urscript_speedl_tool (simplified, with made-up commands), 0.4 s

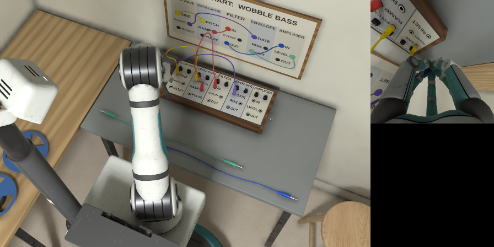R -139 1394 976, 2 86 51, -89 -22 40, 4, tips 0 -15 146, 6 -5 143, 4 5 143, -6 5 143, -17 -1 146. Base. Camera 2347, -3 88 48, 100 3 0

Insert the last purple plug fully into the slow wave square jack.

speedl(in_tool([-0.059, -0.082, 0.013, 0.46, -0.29, -0.44]), a=5)
rq_move(255)
set_thumb([0.000, 0.000, 0.000])
set_index([0.000, 0.000, 0.000])
set_middle([0.000, 0.000, 0.000])
set_ring([0.000, 0.000, 0.000])
set_little([0.000, -0.003, 0.000])
set_base([0.000, 0.000, 0.000])
